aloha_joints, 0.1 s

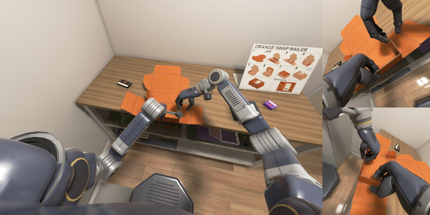R joints 22 61 -62 68 84 -82 -43, 513 -30 94, -17 1 -98, 15 99 -2, 26, tips 15 26 124, 21 67 125, 4 66 125, -12 63 121, -28 66 109. L joints 19 19 -50 109 -2 -93 31, 451 81 50, -7 0 -100, -100 2 7, 0, tips 16 -42 124, 21 -55 125, 4 -54 124, -12 -52 122, -28 -53 109. Torso joints 562. Base. Head 12 53. Camera 105 15 615, 59 12 -80, 20 -98 0
[0.337, 0.337, -0.864, 1.907, -0.036, -1.624, 0.538, 0.00, 0.016, -0.042, 0.124, 0.021, -0.055, 0.125, 0.004, -0.054, 0.124, -0.012, -0.052, 0.122, -0.028, -0.053, 0.109, 0.384, 1.063, -1.079, 1.180, 1.462, -1.434, -0.751, 0.27, 0.015, 0.026, 0.124, 0.021, 0.067, 0.125, 0.004, 0.066, 0.125, -0.012, 0.063, 0.121, -0.028, 0.066, 0.109, 0.562, 0.000, 0.000, 0.000, 0.202, 0.921]

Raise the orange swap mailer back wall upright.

[0.331, 0.380, -0.860, 1.865, -0.005, -1.615, 0.551, 0.00, 0.019, -0.069, 0.109, 0.020, -0.041, 0.118, 0.005, -0.048, 0.121, -0.011, -0.049, 0.120, -0.028, -0.053, 0.109, 0.384, 1.133, -1.048, 1.030, 1.503, -1.439, -0.627, 0.75, 0.015, -0.001, 0.124, 0.021, 0.093, 0.125, 0.004, 0.092, 0.125, -0.012, 0.093, 0.122, -0.029, 0.094, 0.108, 0.562, 0.000, 0.000, 0.000, 0.203, 0.921]
